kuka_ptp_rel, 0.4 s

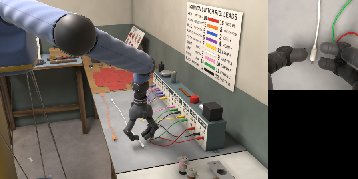R joints 80 66 -109 109 -64 -13 123, 597 -472 36, -1 -1 -100, 99 13 -1, 19, tips 0 -21 159, 15 20 160, -15 20 160. Torso joints 842. Base. Camera 273 -1563 737, 24 89 -37, 96 -27 -2

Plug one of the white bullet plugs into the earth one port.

PTP_REL {A1 -0.37, A2 0.12, A3 0.28, A4 -0.08, A5 0.06, A6 -0.11, A7 -0.23}
GRIP(18.7)
